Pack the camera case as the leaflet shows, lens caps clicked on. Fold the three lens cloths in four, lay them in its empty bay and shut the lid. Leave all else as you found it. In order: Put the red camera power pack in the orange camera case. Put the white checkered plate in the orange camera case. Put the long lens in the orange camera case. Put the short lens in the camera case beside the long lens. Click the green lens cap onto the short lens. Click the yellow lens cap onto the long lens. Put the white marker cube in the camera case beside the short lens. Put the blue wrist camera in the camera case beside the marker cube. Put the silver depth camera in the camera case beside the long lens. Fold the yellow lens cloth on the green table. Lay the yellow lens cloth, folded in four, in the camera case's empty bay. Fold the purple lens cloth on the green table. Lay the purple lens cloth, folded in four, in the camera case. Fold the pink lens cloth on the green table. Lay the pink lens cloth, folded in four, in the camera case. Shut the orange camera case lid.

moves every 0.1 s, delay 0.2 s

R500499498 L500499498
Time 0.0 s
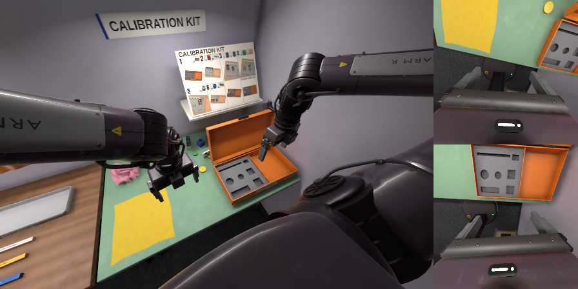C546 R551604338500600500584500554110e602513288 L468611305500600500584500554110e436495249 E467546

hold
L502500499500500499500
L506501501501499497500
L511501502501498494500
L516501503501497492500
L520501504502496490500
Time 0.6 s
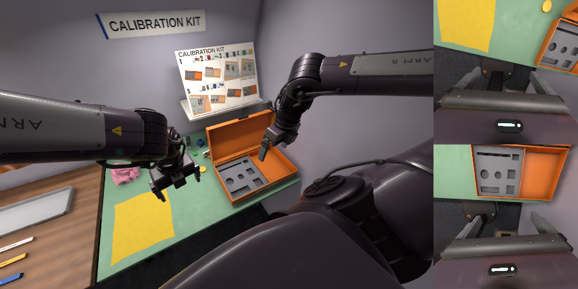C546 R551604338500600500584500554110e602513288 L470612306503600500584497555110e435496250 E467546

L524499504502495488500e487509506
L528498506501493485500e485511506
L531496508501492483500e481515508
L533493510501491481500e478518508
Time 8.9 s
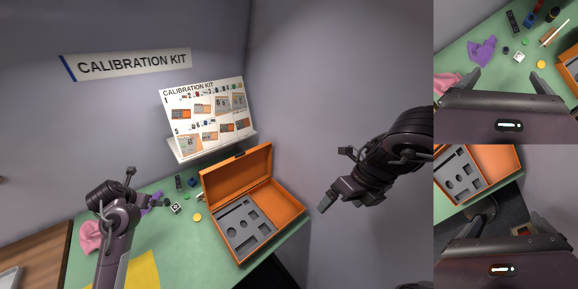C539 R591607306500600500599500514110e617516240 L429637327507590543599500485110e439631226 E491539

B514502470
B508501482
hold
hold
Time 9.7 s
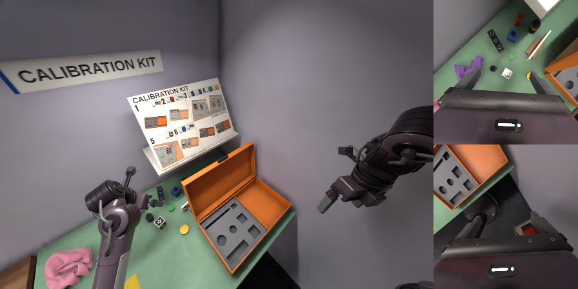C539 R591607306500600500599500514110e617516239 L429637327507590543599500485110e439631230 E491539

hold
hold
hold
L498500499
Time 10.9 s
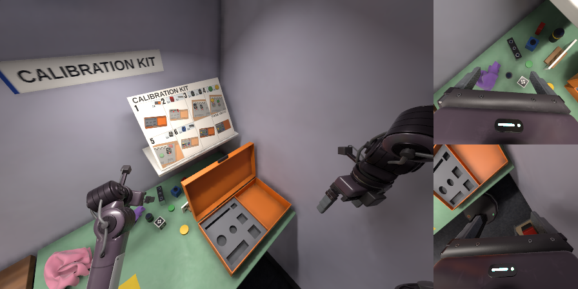C539 R591607306500600500599500514110e617516239 L415637334487585551598518496110e436631228 E491539

L480492523517500508500e489499489
L489493522518503505500e488498489
L499493521519507500500e488497488
L511499518516511496500e488497490
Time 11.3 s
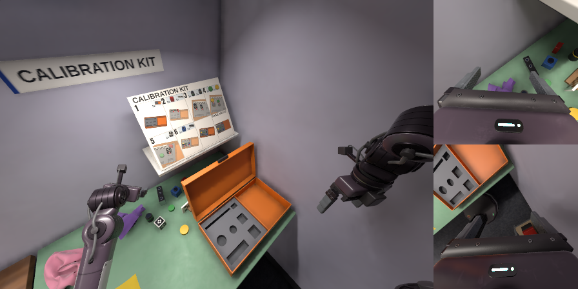C539 R591607306500600500599500515110e617516239 L406635344475568568595531504110e431630223 E491539

L525512516508515494500e487497500
L533524514500518494500e485498509
L534529509496519494500e484497514
L532531501493518493500e485496514
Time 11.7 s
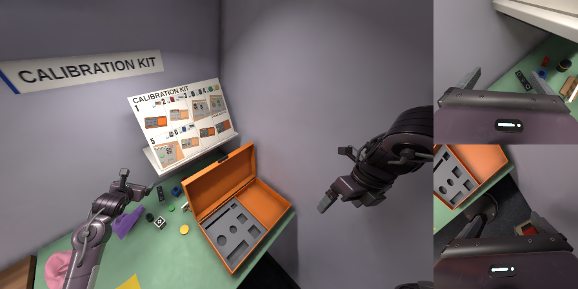C539 R591607306500600500599500514110e617516239 L413637352492556582596526492110e426629220 E491539

L528529494492516493500e486496514
L523526490491514493500e487496513
L519523487491512493500e489496513
L514518487492509494500e491496511
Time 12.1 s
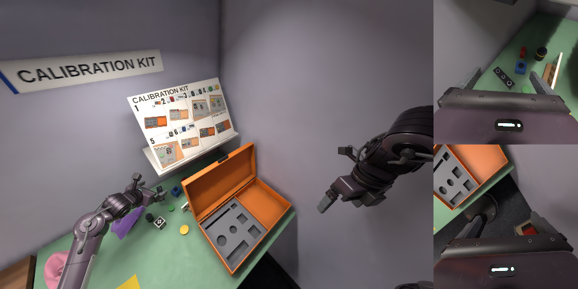C539 R591607306500600500599500514110e617516239 L426650352517564575593515466110e419627225 E491539

L510514488493507495500e493497509
L506510490494505496500e494497507
L503506493496503498500
hold
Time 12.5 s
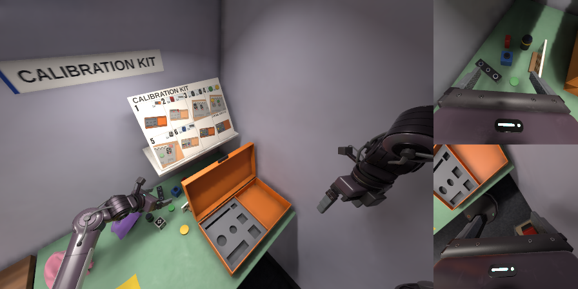C539 R591607306500600500599500514110e617516239 L432658347532570564588502453110e415626229 E491539

hold
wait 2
L499499498
hold
L499499498
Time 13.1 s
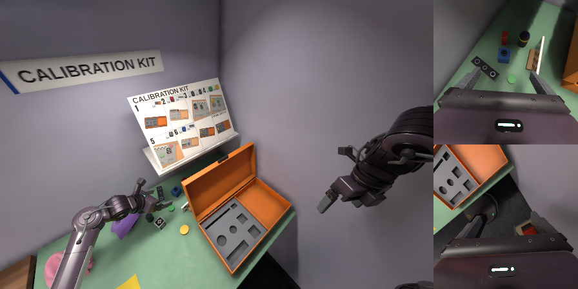C539 R591607306500600500599500514110e617516239 L433659346534571561588500452110e414625230 E491539

hold
hold
L506504514501501499460
L513509529502502499460
L517511535502501499460
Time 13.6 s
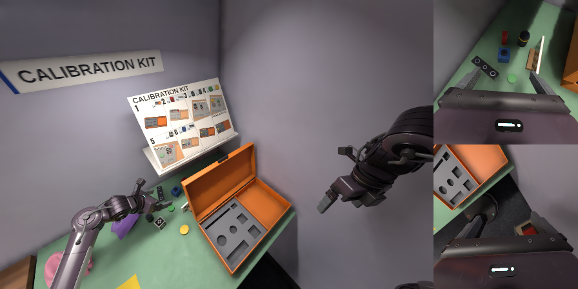C539 R591607306500600500599500514110e617516239 L432659346534571561588500452110e414625230 E491539

L516511534502501499500
L516510533503501499500
L516510533503501499460
L516510533502501498464
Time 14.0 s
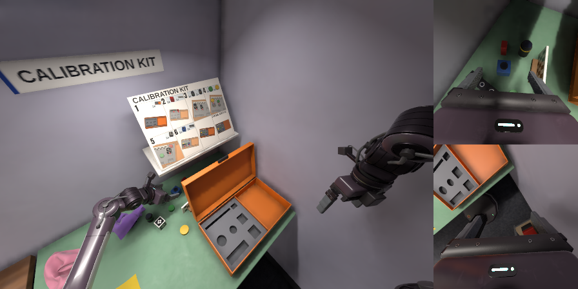C539 R591607306500600500599500514110e617516239 L439664360537569562586500450094e417625241 E491539

L514509531502501499500
L508506519
L503501506501500500500
L500499499
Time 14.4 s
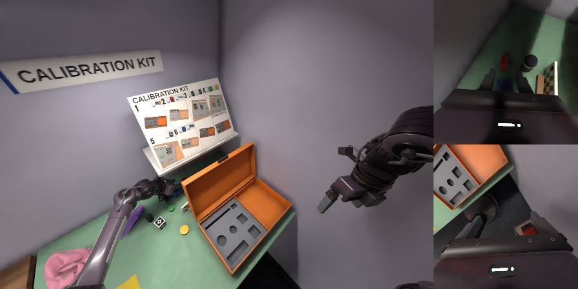C539 R591607306500600500599500514110e617516239 L446669375539566564585500448044e421622254 E491539

hold
hold
hold
L501502503498500501494
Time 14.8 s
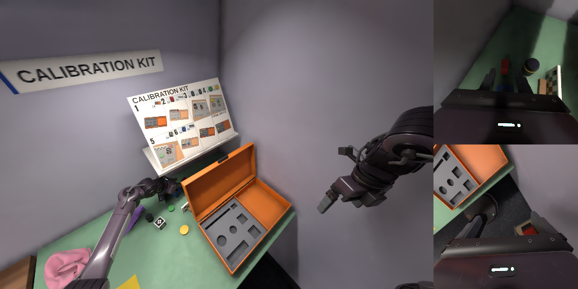C539 R591607306500600500599500514110e617516239 L447669376539566564585500448044e422621255 E491539

L502505506497501502500
L503506507497501502500
L503507507496500502500
L503507507496500502500
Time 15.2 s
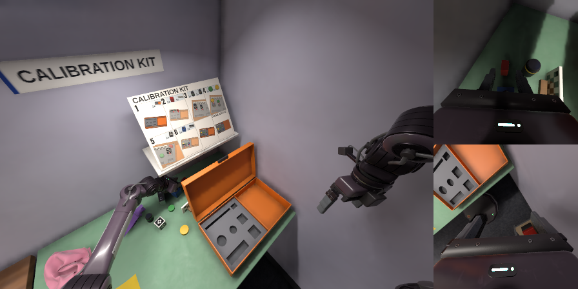C539 R591607306500600500599500514110e617516239 L447670378539568562585500447044e422620258 E491539

L503506507496500502500
L503505506497500502500
L503505505497500502500
L503506505497500502500
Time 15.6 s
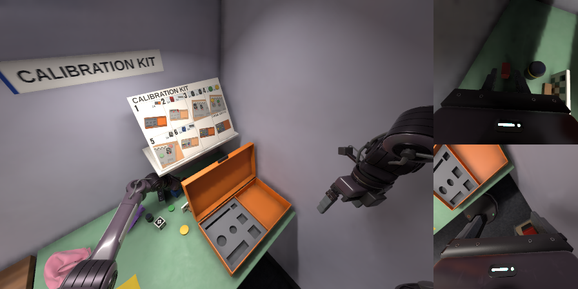C539 R591607306500600500599500514110e617516238 L449674382537573558585499447038e424617264 E491539

L503505505498500502497
L502503502
hold
hold
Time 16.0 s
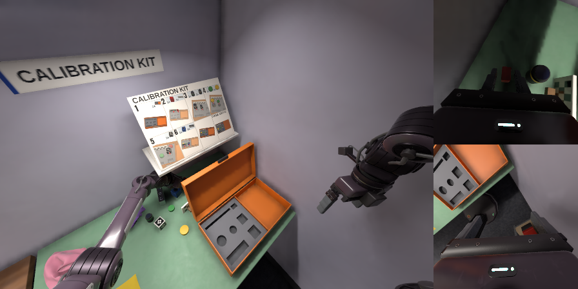C539 R591607306500600500599500514110e617516238 L451677384534576555585500447038e426614269 E491539

hold
L499499499
hold
hold
hold
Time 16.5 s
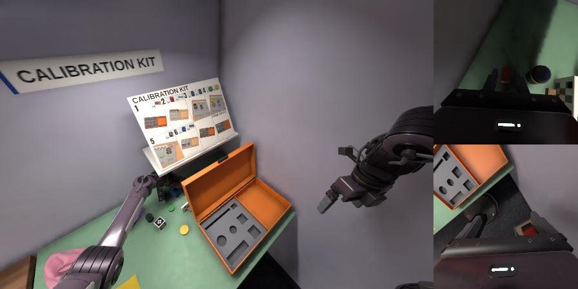C539 R591607306500600500599500514110e617516238 L451677385534576555585500447035e426614270 E491539

L499499499500500500465
hold
hold
hold
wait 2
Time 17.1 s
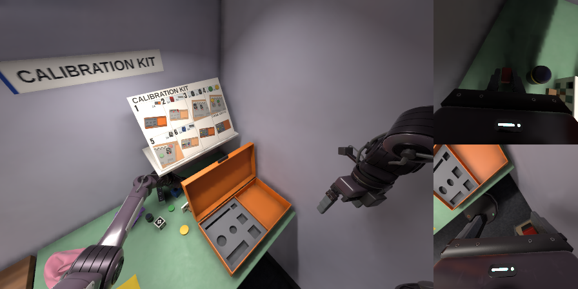C539 R591607306500600500599500514110e617516238 L451677385534576555585500447020e426613270 E491539

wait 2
L498497495501500499500
L497495492502500499500
L496495492502500498500
L496494493503500498500
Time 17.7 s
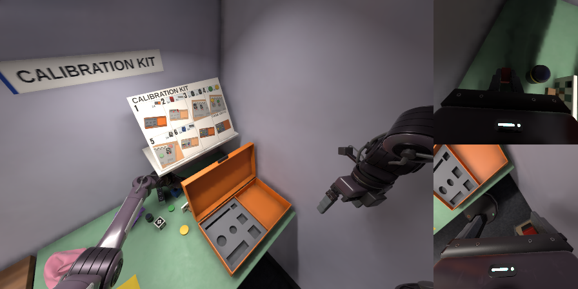C539 R591607306500600500599500514110e617516238 L450676384535576555585500447019e426614269 E491539

L496491494504500498500
L497488495505500497500
L497487496505500496500
L497486496505500497500
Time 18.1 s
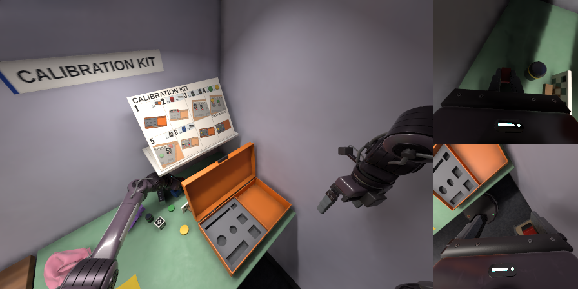C539 R591607306500600500599500514110e617516238 L449673381537572559585500447019e424617264 E491539

L498486496505500497500
L498486495505500497500
L497486495505500497500
L496486493505500497500
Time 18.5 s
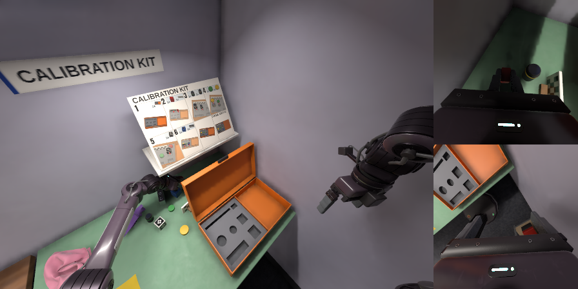C539 R591607306500600500599500514110e617516238 L448668380540566564585500447019e423619259 E491539

L493488479502500498500
L489491463499500500500
L488492456498500501500e494511465
L488492455497500501500
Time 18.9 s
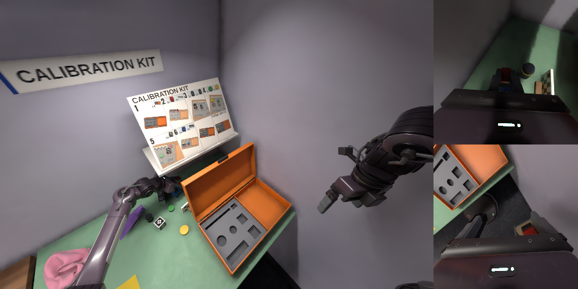C539 R591607306500600500599500514110e617516238 L445662371541562567585500447019e420623248 E491539

L488492456497501502500
L489493457497501502500
L497496458497502502500
L505498460497504502500
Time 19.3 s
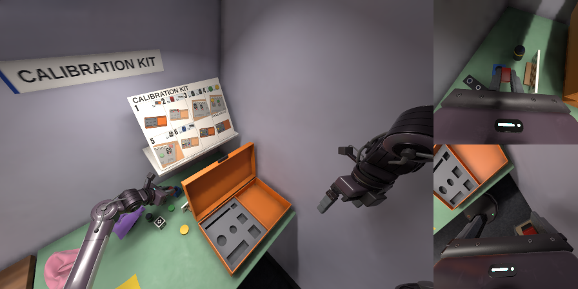C539 R591607306500600500599500515110e617516239 L441659355540565564585500447019e417626237 E491539

L509498461496506502500
L510499461496506502500
L510499461496505502500e499498478
L511499462497506502500e501498478
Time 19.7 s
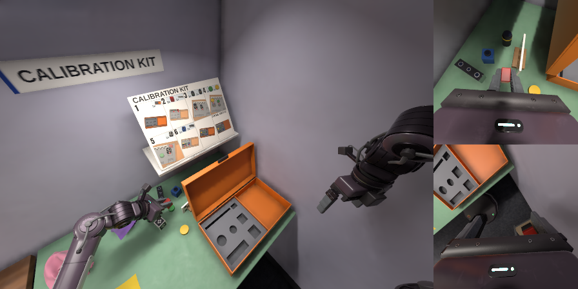C539 R591607306500600500599500514110e617516239 L443658338541570558582500442019e415626225 E491539

L520499466497506502500
L529500470498506502500
L534500473498507501500
L534500473498507501500
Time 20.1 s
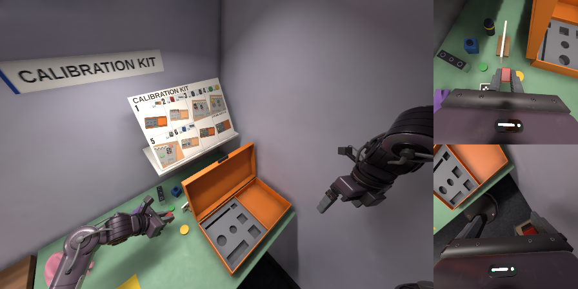C539 R591607306500600500599500514110e617516239 L450658322543574552577500436019e415625215 E491539

L533500472498507501500
L533500475499507501500
L536500488500505501500
L539500503500503500500e519509513
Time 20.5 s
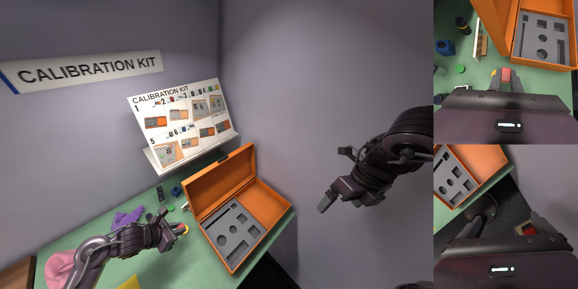C539 R591607306500600500599500514110e617516239 L465658310547576545569500428019e417625209 E491539

L540500510500503500500e521510519
L540500512500503500500e520508519
L540500511
L537499509500502499500
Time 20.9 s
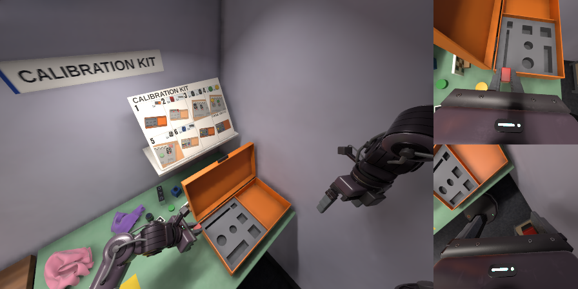C539 R591607306500600500599500515110e617516239 L482658312549577542565500424019e424628212 E491539

L522499504
hold
hold
hold
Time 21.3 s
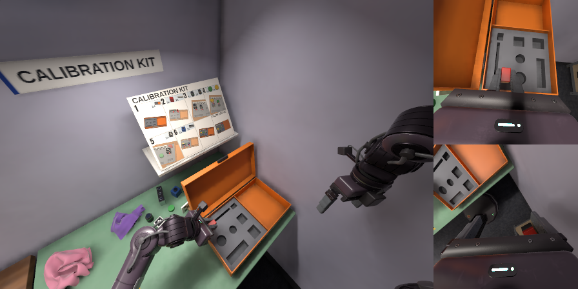C539 R591607306500600500599500514110e616516239 L495659315550576541563500423019e431630218 E491539

L499499499
hold
L504500505
L512501514
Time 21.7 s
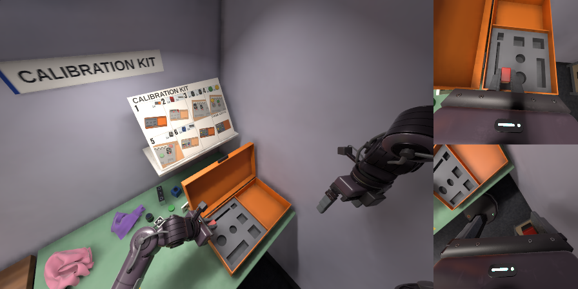C539 R591607306500600500599500515110e617516239 L495659315550576541563500423019e431630218 E491539

L517501521
L518501524
L519501523
L519501522501500501500
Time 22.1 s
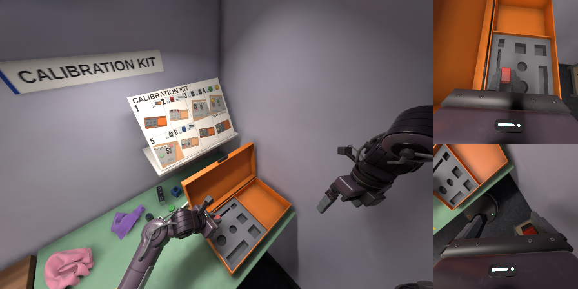C539 R591607306500600500599500514110e617516239 L501659322550576540563499423019e434630224 E491539

L518501522
L517501523
L518503522
L519506520
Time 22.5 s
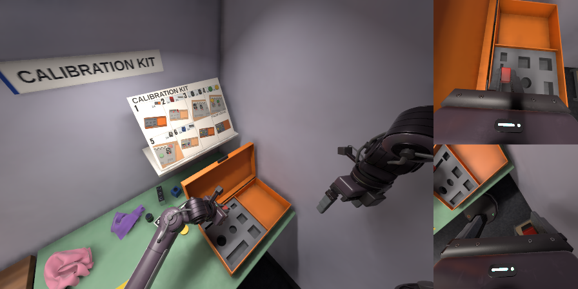C539 R591607306500600500599500514110e617516239 L509661333549577541563500423019e438630235 E491539

L520508518
L520509517
L515506513
L506502505
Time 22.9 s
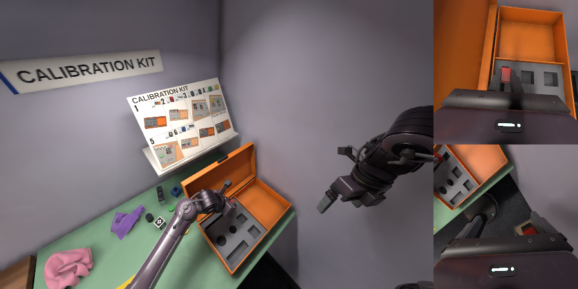C539 R591607306500600500599500514110e616516239 L518664342549577541563500423019e442628245 E491539

hold
hold
hold
hold
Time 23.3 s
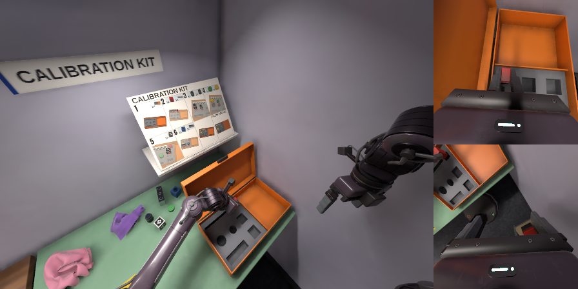C539 R590607306500600500599500514110e616516239 L521665345549577541563501423019e444627249 E491539

hold
L500501499
L499504499
L499505499500500499500
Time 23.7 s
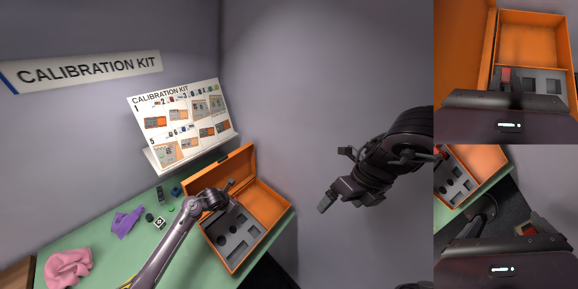C539 R591607306500600500599500514110e616516239 L521665345549577541563501423019e444627249 E491539

L499505498
L499505498
L499505499
L499504499
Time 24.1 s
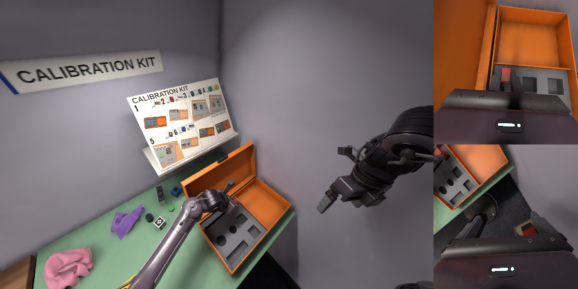C539 R591607306500600500599500514110e616516239 L521668344550576541563500423019e444627249 E491539

L499504499
L499505499
L499504499
L499504499
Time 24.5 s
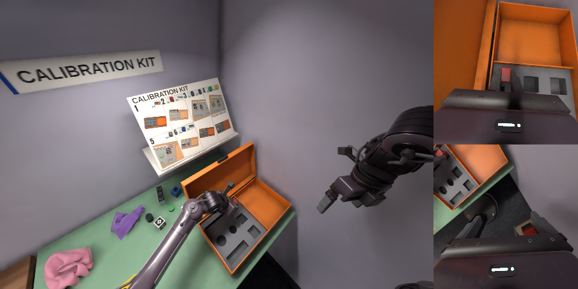C539 R591607306500600500599500514110e616516239 L521671344550576541563500423019e443627249 E491539

L499505499
L499505499
L499504499
L500504499
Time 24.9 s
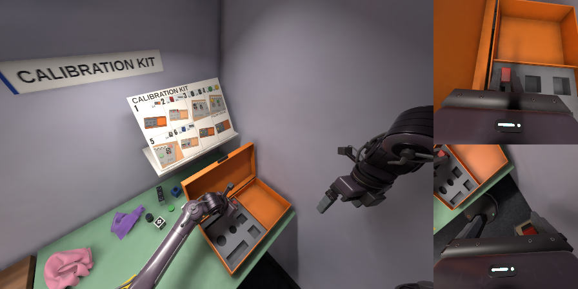C539 R591607306500600500599500514110e616516239 L521673345550576541563500423019e443627249 E491539

L500504499
L499503499
hold
L499503498
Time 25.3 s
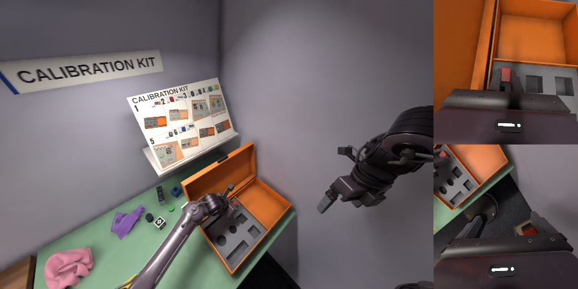C539 R591607306500600500599500514110e616516239 L521675345550576541563500423019e443627249 E491539

hold
L499499499
hold
hold
hold
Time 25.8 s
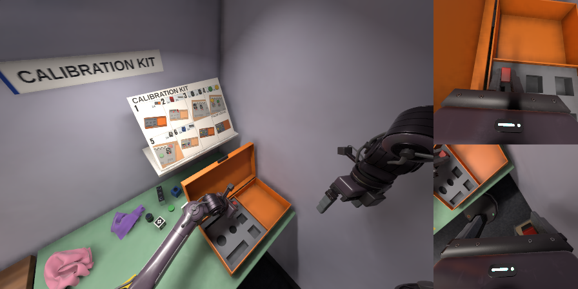C539 R591607306500600500599500515110e616516239 L521675345550576541563500423019e443627249 E491539

hold
hold
L499500498500500500510
L499500498500500500507
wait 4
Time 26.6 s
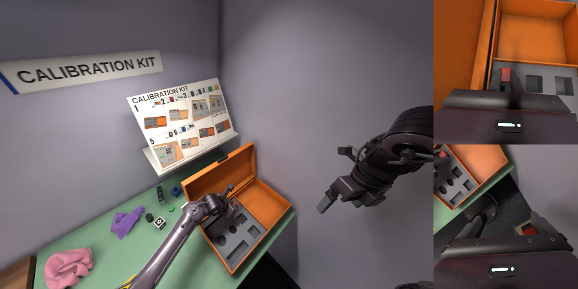C539 R591607306500600500599500514110e616516239 L521675345550576541563500423019e443627249 E491539

hold
hold
L499491498
L498483497
L498480497
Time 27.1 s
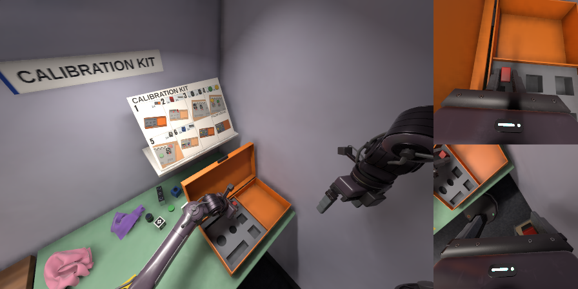C539 R591607306500600500599500514110e616516239 L521675344550576541563500423026e443627249 E491539

L496481494500500500504
L486485483
L475489471
L469491465500500499500
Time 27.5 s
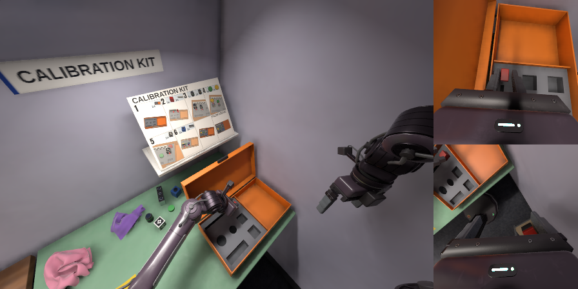C539 R591607306500600500599500514110e616516239 L520667343550576541563500423026e443627248 E491539

L468492464
L469493464501500499500
L469493465
L465496470
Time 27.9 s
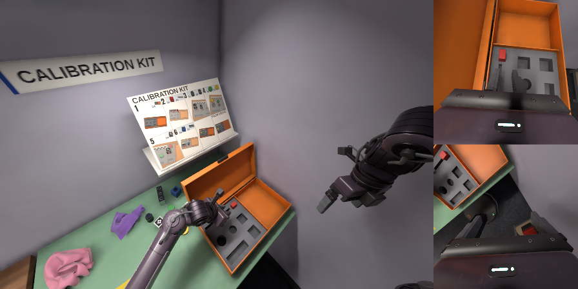C539 R591607306500600500599500515110e617516239 L508663330550576541564500423026e435630233 E491539

L461498476501499499500
L459500478501497499500
L458500478501497499500
L459499478501498499500
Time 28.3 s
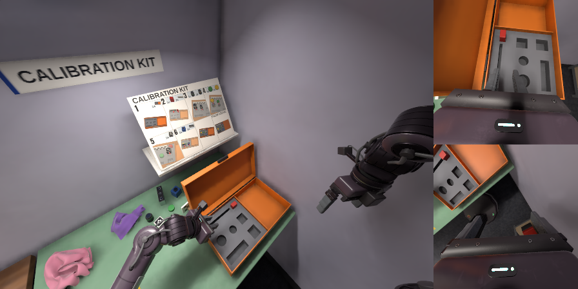C539 R591607306500600500599500515110e616516239 L493661317551575543564500423030e426629218 E491539

L460500481501498499500
L463503496500497499500e487492488
L467505512500496499500
L469505521500496500500
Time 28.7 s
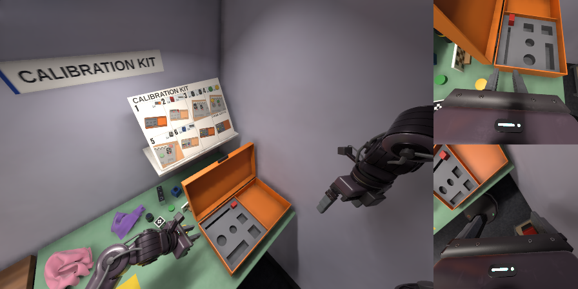C539 R591607306500600500599500515110e617516240 L475661308550573546567500426030e416623205 E491539

L469505521500495500500
L468505520500495500500
L470505520500496500500
L481505525
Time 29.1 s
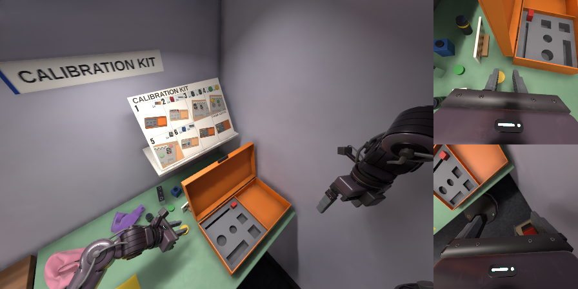C539 R591607306500600500599500515110e617516239 L461663315547573549572500431030e413623208 E491539

L493506531
L499507534
L500506532
L500503519
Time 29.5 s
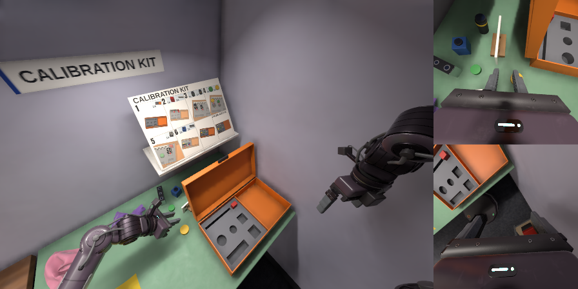C539 R591607306500600500599500515110e617516240 L453666327546573550574500433030e411624218 E491539

hold
hold
hold
L502505503500499500490
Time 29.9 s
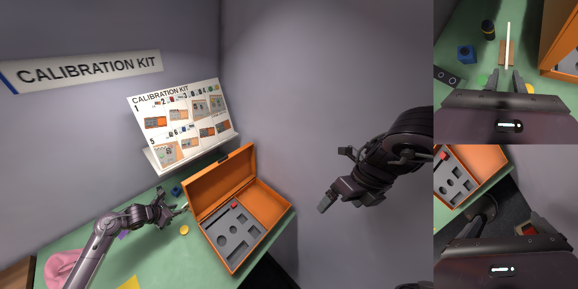C539 R591607306500600500599500514110e617516239 L453668336546573550574500433030e412625226 E491539

L505511507
L507513507
L507512507
L507511507
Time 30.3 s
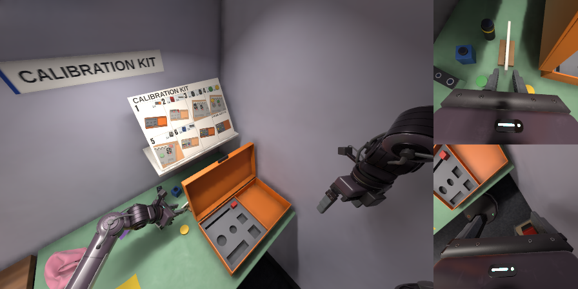C539 R591607306500600500599500515110e617516239 L455670338545573551575499434030e413625228 E491539

L507510506
L503506503501499501500
hold
L500500499500500500500
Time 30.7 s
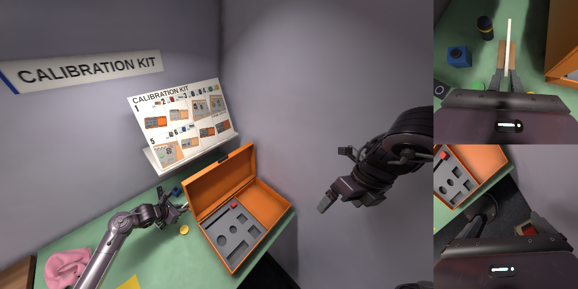C539 R591607306500600500599500514110e617516239 L458676341545573551575500434020e415626230 E491539

hold
hold
L499499499500500500480
hold
